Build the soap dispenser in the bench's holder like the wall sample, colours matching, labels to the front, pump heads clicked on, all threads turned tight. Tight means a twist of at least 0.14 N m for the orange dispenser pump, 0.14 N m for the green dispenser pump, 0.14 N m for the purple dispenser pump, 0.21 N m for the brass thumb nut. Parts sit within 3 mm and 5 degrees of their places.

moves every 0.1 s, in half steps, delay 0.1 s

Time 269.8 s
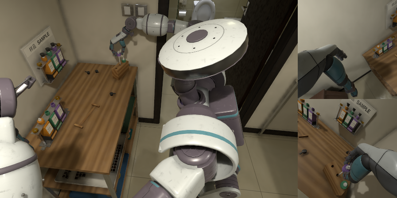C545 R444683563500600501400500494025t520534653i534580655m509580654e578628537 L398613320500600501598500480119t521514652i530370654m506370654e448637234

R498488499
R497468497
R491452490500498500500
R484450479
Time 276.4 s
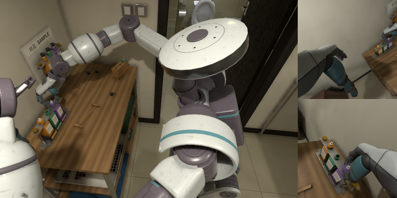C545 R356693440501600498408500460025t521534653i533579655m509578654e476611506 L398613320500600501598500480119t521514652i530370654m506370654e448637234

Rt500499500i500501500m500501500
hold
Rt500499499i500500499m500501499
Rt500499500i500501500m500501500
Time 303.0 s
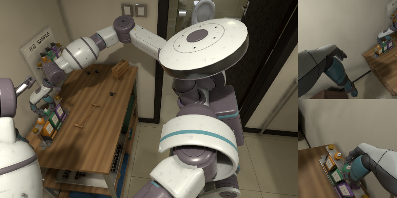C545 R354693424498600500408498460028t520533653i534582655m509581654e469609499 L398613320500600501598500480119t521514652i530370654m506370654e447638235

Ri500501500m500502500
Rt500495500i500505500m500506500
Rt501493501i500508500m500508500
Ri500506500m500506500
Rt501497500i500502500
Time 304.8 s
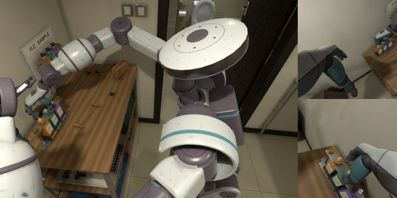C545 R351693418499600501408500460050t521519654i534589655m509590654e465610495 L398612320500600501598500480119t521514652i530370654m506370654e447638235

R465500485500500500500t500510499e475504470
R461502503t498512499
R463502519t495511499
R473502533t493507499
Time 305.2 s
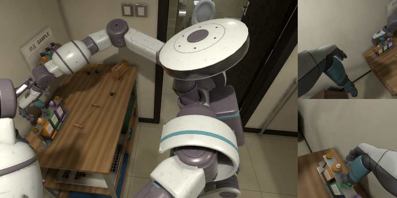C545 R345693415500600500408500460041t528528653i534589655m509590654e461610489 L398613319500600501598500480119t521514652i530370654m506370654e448638235

R487500542t491503499
R505502540t492498500
R517502534t495494500
R528502523500500500500t498492501e522494527
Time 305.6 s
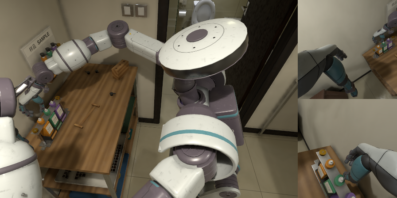C545 R343693422500600501408500460033t518536652i534589655m509590654e461613490 L398613320500600501598500480119t521514652i530370654m506370654e447638235

R535502510t501490501e523486525
R535500498t503489502e518486519
R534502483t505490502e511486510
R525500471t508493502
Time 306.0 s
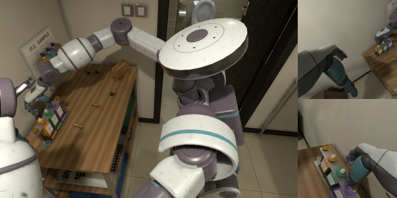C545 R349693425499600501408500460042t514526652i534589655m509590654e465611495 L398613320500600501598500480119t522514652i530370654m506370654e447638235

R514500462t508498501
R497500461t507502500
R484500462t505505500
R471502464t503508499
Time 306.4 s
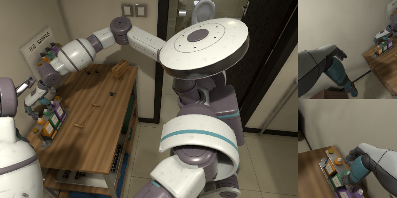C545 R351693418500600501408500460051t523518654i534589655m509590654e465609494 L398612319500600501598500480119t521514652i530370654m506370654e448637235

R458500468t501509499
R452502487t499508499e471508462
R449500518t497503500
R462500546t497500500
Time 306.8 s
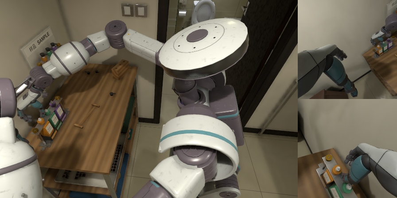C545 R341693414500600501408500460041t524528653i534589655m509590654e458612486 L398613319500600501598500480119t522514652i530370654m506370654e448637235

R487500565
R517500559
R541498538t499499500e535486545
R554500509e531478537
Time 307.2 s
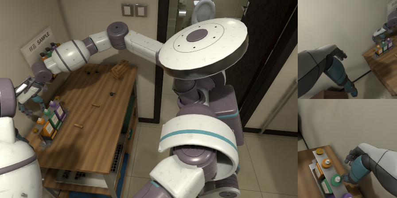C545 R343693425500600500408500461042t522527653i534589655m509590654e462613492 L398613320500600501598500480119t521514652i530370654m506370654e448638235

R553498487e523478525
R541500470
R526500458t505500500
R505500451t507502500
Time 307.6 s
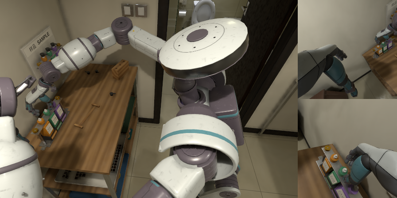C545 R351693423499600501408499460046t516523653i534589655m509590654e466610496 L398612320500600501598500480119t521514652i530370654m506370654e447638235

R485500452t508506500
R469500457t506510500
R455502465t503513499e465506455
R449504488t500509499e471510462
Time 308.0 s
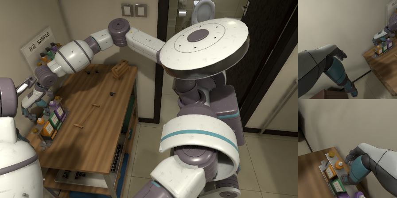C545 R348693414500600501408500460043t525525654i534589655m509590654e462610491 L398612319500600501598500480119t521514652i530370654m506370654e448637235

R446502519t498501500e480514474
R461500548t497497500
R488498564t497496500
R517500557
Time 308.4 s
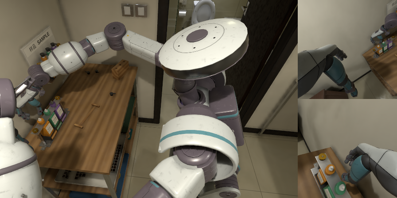C545 R339693419500600501408500460040t523528653i534589655m509590654e458613486 L398613319500600501598500480119t522514652i530370654m506370654e448637235

R542498537
R554500509e534482540
R553498487e523478525
R547502481e520482520
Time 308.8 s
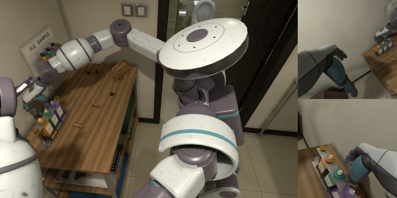C545 R347693425499600501408499460041t518528652i534589655m509590654e464613494 L398612320500600501598500480119t521514652i530370654m506370654e448638235

R543502488t506499501e515486516
R532502494t507501501
R515498499
Rt500501500
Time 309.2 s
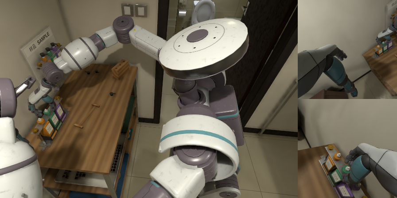C545 R354693423499600501408499460042t522526653i534589655m509590654e468609498 L398612319500600501598500480119t521514652i530370654m506370654e448638235

Rt499500500
hold
Rt499502500i500499500m500499500
R500500500t499505500i500495500m500496500
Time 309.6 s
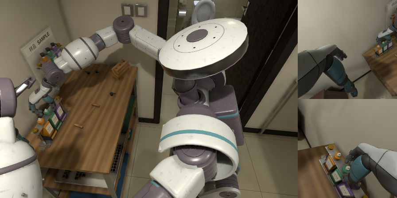C545 R354693424500600501408500460042t522527653i534589655m509590654e468609498 L398613320500600501598500480119t521514652i530370654m506370654e448638235

R500502500t499505500
Rt500505500i500495500m500496500
Rt500505500i500495500m500496500
Rt500505500i500495500m500496500
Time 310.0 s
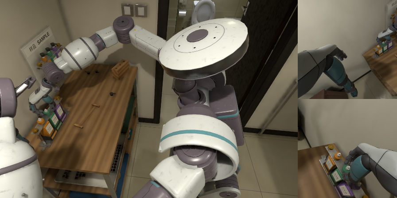C545 R354694424500600501408500460031t521532653i534583655m509585654e468610498 L398612320500600501598500480119t521514652i530370654m506370654e448638235

Rt500500499i500498500m500496500
Rt500499500i500501500m501496501
R500500500500504500500m501496500
R499500502500524500500t500501500i500499500m501500500
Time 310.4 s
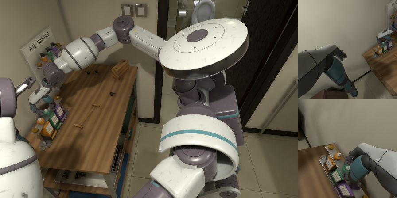C545 R354694424500600501408500461029t521532653i534582655m509581655e468610498 L398613320500600501598500480119t521514652i530370654m506370654e447638235

R499500502500546500500t501509498i499495499m499498498
R500500500500558500500t501515497i499492499m499496498
R501500498502562501500t502518495i499491497m499493497e482474472
R500500500502562501500t504518495i499490497m500492497
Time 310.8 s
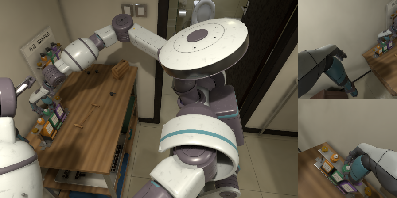C545 R354694424500600500400500490025t519535653i534581655m509580654e467606496 L398612320500600501598500480119t521514652i530370654m506370654e447638235

R498498499502564501500t505520495i498489497m500491497
R497500501503564499500t506521494i498489497m499490496e471486457
R497498501503564499500t507522494 Le501500498
R497498501503562499500t509522494
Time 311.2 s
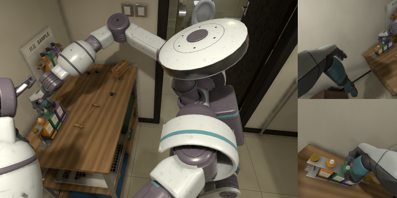C545 R354694424500600500405500533023t517535653i535580654m509578653e463604490 L398613320500600501598500480119t522514652i530370654m506370654e447638235

R497498501502564501500i497489497m500492497
R500500500502564501500
R498500499503560499500t511522493m500495498e465500443
R498500499503540499500
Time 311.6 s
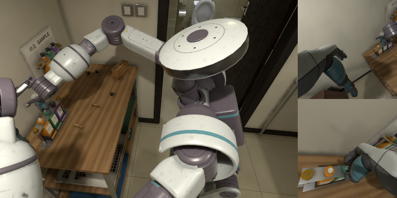C545 R354694424500600499428500569022t516536652i534580655m508575652e457603481 L398612320500600501598500480119t521514652i530370654m506370654e448637235

Rt513522494i498488496m500497499
hold
hold
Rt515521494i497487496
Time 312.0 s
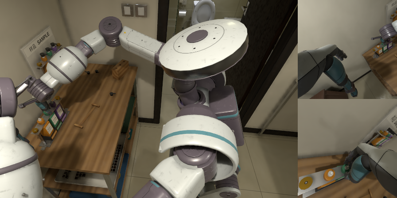C545 R355694424500600500436500577020t515536652i534580655m508575652e454603476 L398612320500600501598500480119t522514652i530370654m506370654e447638235

Rt508511498i498493498m500499500
Rt499500500i500500501m500501500
Rt500499500i500501500
Rm500501500
Rt502500500i500501500m500501500
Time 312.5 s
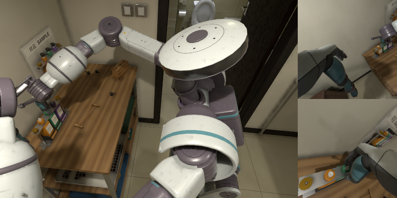C545 R354694424500600500436500577024t513534652i534581655m508576652e454603476 L398612320500600501598500480119t522514652i530370654m506370654e447638235

Rt502500500i500502500m500501500
Rt503497500i500505500m500506500
Rt506492501i500507500m500512501
Rt508492501i500506500m501512502
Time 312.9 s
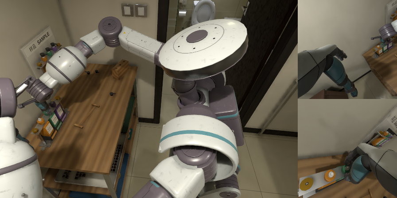C545 R354694424500600500436500577034t516530652i534586655m508583653e454603476 L398612319500600501598500480119t521514652i530370654m506370654e447638235

R500500500t506496501m501507502
Rt502500500
Rt500501500
Rt500501500
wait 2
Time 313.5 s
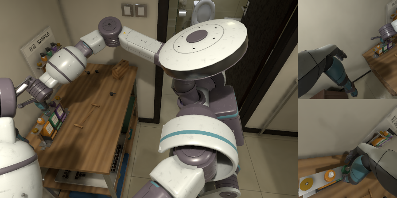C545 R354694424500600500436500577042t521527653i534589655m509590655e454603476 L398613320500600501598500480119t521514652i530370654m506370654e447638235

hold
R500484500
R500456500
R503434503500498500500
R508430507500494500500e520460516
R520444520500486500500
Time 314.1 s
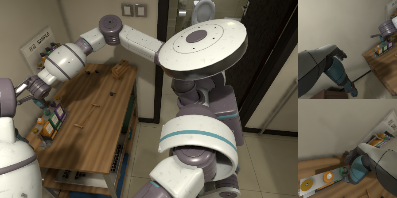C545 R354687424500600500436500577042t521527653i534589655m509590655e455600477 L398613320500600501598500480119t521514652i530370654m506370654e447638235

R535462534500476500500
R551488553501466498500
R562502565498456499500e581496604
R572514573498448499500e597504614
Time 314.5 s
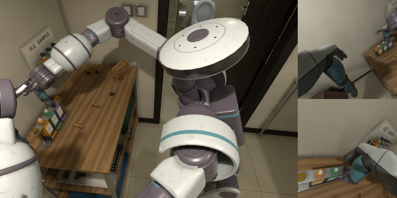C545 R360678430500600501425499566042t521527653i534589655m509590655e463594487 L398613319500600501598500480119t521514652i530370654m506370654e448637234

R581522581498444499500e612516619
R586526584498440499500e623526617
R588528587498438499500e634534612
R586528584498438499500e635532598
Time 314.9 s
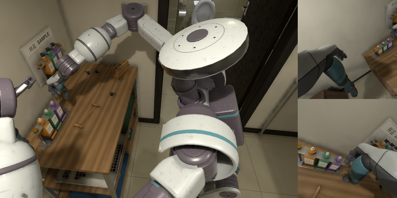C545 R376682446500600502406499534042t521527653i534589655m509590655e484597510 L398613320500600501598500480119t521514652i530370654m506370654e448637234

R586528586496440499500e635536585
R584528584496440499500e628538570
R580526580498444499500e618534556
R575526576498446499500
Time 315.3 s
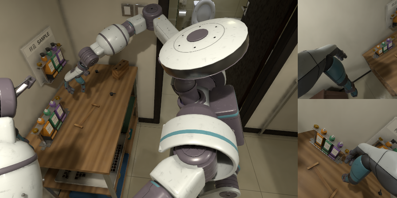C545 R393688462500600501400500493042t521527653i534589655m509590655e511603527 L398612320500600501598500480119t521514652i530370654m506370654e448637234

R570524572498448499500
R568522571498450499500e588556532
R568524569499450497500e583566524
R571528575499450497500e574562518
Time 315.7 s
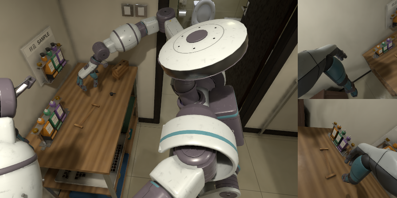C545 R407692477498600501409499457042t521527653i534589655m509590655e531612535 L398612319500600501598500480119t522514652i530370654m506370654e448637235

R570534572499450497500
R565536568498452499500
R559544560499456497500
R551554553499462497500
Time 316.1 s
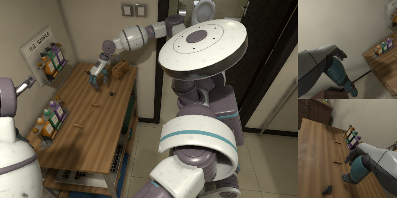C545 R421699491498600501429499430042t521527653i534589655m509590655e544622538 L398612320500600501598500480119t521514652i530370654m506370654e447638235

R540562542499470497500
R528568529499480497500
R515566516501488498500e490510498
R508558507e484504498
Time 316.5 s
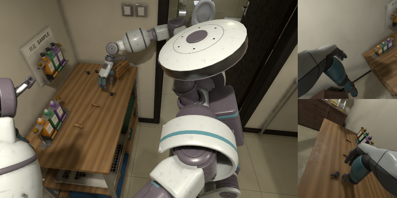C545 R430710499499600500446499416042t521527653i534589655m509590655e548626539 L398612320500600501598500480119t521514652i530370654m506370654e447638235

R502536501
R502520501
R497500501500500500500
hold
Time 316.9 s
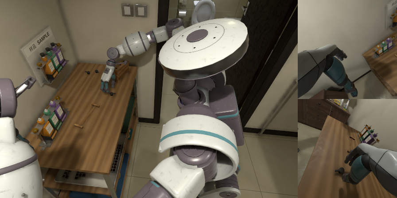C545 R430718500499600500448500415042t521527653i534589655m509590655e545627539 L398613320500600501598500480119t521514652i530370654m506370654e448637234

hold
R506522494t500502500i500497500m500497500
R512544490t500503499m500498499
R512558491t501509499i499495499m500495499
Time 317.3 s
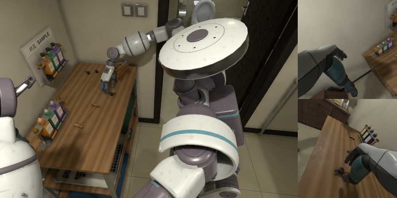C545 R431719500499600500448500415041t521527653i534589655m509589655e545627539 L398612320500600501598500480119t522514652i530370654m506370654e448637234

R505548498498500499500t500501500i500499500m500499500
R500530500
R500512500500500500500
Ri500501500
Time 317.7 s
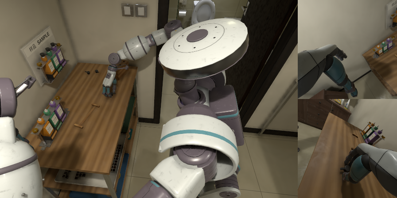C545 R432729499500600499448500415035t522531653i534586655m509586654e544630538 L398613320500600501598500480119t522514652i530370654m506370654e448637234

hold
hold
R499498497t500502500i500496500m500496500
R497494497t500504500i500495500m500495500
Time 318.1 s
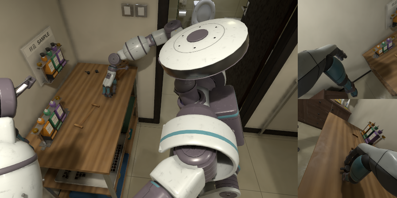C545 R432729499500600500448500415036t521530653i534586655m509586654e544630538 L398613319500600501598500480119t521514652i530370654m506370654e448637234

Ri500495500m500495500
R498496499t500504500i500494500m500495500
R500498500t500503500i500495500m500495500
Rt500503500i500494500m500495500
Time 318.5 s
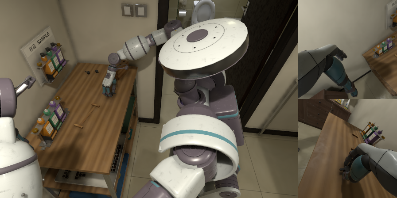C545 R432728498500600500448500415024t522535653i534579655m509580655e543630538 L398613320500600501598500480119t521514652i530370654m506370654e448637234

Rt500503500i500494500m500495500
Rt500499500i500497500m500495500
Rt499500500m500499500
R500498500t501513497i499494498m499495498
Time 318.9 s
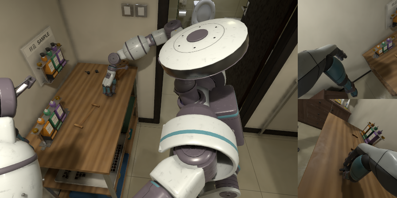C545 R432728498500600500448500415020t522534653i534575655m509574655e544630538 L398612320500600501598500480119t522514652i530370654m506370654e448637234

R500480500t502525492i498489496m499491495
R498460499i498489496
R493448495t502522493i498488496m499489495e508484501
R490452492i497487496e502480501
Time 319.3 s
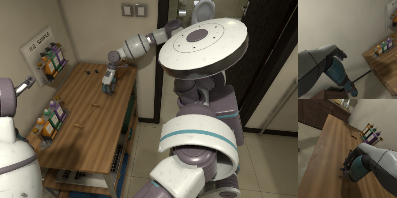C545 R431723498500600500448500415015t522539652i534574655m509574654e545629538 L398613320500600501598500480119t521514652i530370654m506370654e448637234

R492470493e494488500
hold
hold
hold
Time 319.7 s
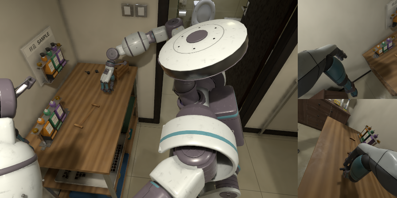C545 R430718497500600500448500415015t522538653i534574655m508574654e545627538 L398613319500600501598500480119t521514652i530370654m506370654e447638235

hold
R487480489500502500500
R470462476
R452448463500502500500t502523493i498487495
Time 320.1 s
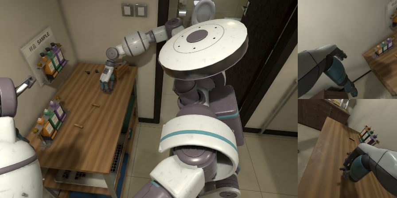C545 R429716496500600500447500415015t522538653i534574655m508574654e544626538 L398612320500600501598500480119t522514652i530370654m506370654e447638235

R440450453500502500500
R430450447500504500500
R422450440500504500500e425474484
R419452437500504500500e420470480
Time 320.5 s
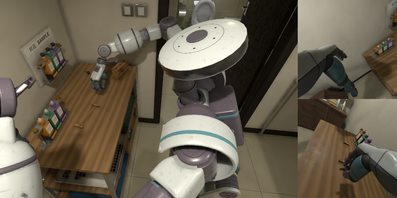C545 R417705487500600500445500416015t522538653i534574655m508574654e535624537 L398613320500600501598500480119t521514652i530370654m506370654e447638235

R417450436500504500500
R419458435500504500500t502526491i497485495m500488495
R414450437499504502500t502528490i497485494m500487494
R417452436501504503500e417470466
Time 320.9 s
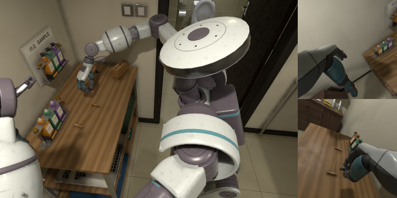C545 R400696474500600500443500418015t522538653i534574655m508574654e518619532 L398613320500600501598500480119t521514652i530370654m506370654e448637234

R419452437502504501500t502529490i497484494e420468462
R417452436502504501500t503531489i497484494m499486494e419472458
R415448435499504502500e421474454
R417454436499504502500e422474451
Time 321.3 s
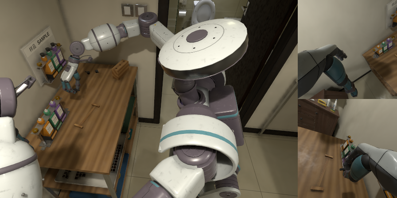C545 R383686461500600500441500419014t521539653i535573655m509574654e501613525 L398612320500600501598500480119t521514652i530370654m506370654e447637235

R419454437500504500500e425476447
R421456437500504500500e429476444
R424458440499504502500e429478442
R434472448501504503500
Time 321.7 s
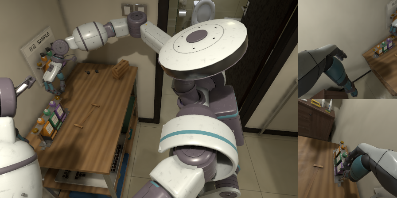C545 R365675447501600499439500421014t521539653i535573655m508574654e482607511 L398612320500600501598500480119t521514652i530370654m506370654e448637234

R447492459
R462512471501502503500
R475528482499502502500
R490540492
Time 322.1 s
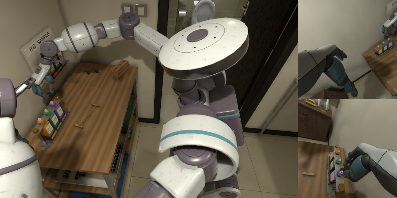C545 R357676440500600500437500422014t521539653i535573655m508574654e475607504 L398613319500600501598500480119t521514652i530370654m506370654e448637234

R496534499
R500520500
hold
hold
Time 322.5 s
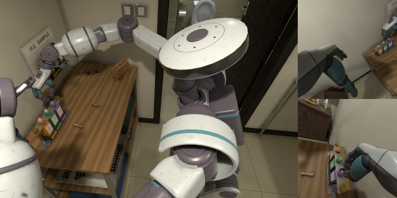C545 R356681440500600500437500422014t521539653i535573655m508574654e473611503 L398612320500600501598500480119t521514652i530370654m506370654e448637234

R502500501t502524492i497486495m500488495
Rt502521493i497488495m500490495
R499506502500502500500e501490498
R499512502500506500500e502494501
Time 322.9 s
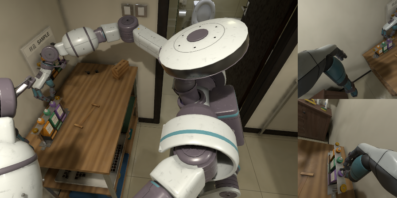C545 R356681440500600500437500422015t521538653i535573655m509574654e473611504 L398613320500600501598500480119t521514652i530370654m506370654e448637234

R499518502502506501500e502496501
R501524503
R499518502
R502522501t502523493i497487496
